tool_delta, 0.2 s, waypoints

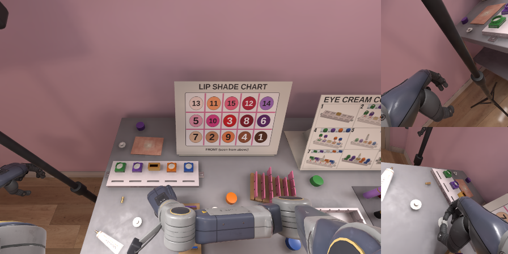R -98 633 140, 0 100 -1, -56 1 83, 2, tips 18 34 106, 19 56 108, 6 44 65, -10 41 58, -21 41 53. L -556 620 218, 0 100 0, -20 0 -98, 45, tips 15 -17 124, 24 -77 126, 6 -77 125, -10 -41 66, -21 -39 59. Base. Head 0 53. Camera 663, 0 80 61, 100 0 0

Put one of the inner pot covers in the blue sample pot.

R472512475500500500498t499501499i501495498m500500500r499501500l501500500 L500500500500500500501t500500500m500501500l500500500 B500500500
